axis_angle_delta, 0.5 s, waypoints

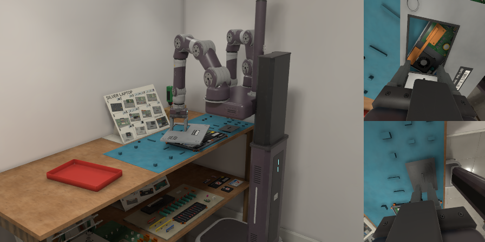R 249 -277 87, -1 0 -100, -100 -4 1, 18. L 365 102 82, 1 0 -100, -91 -41 -1, 70. Base. Camera -928 1764 785, 58 -76 -30, -80 -61 0

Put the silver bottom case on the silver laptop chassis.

left position: -0.8 -11.3 -1.5; rotation: -0.01 0.01 -1.00 22.5; gripper: 7.5
base: 0.0 0.0 0.0
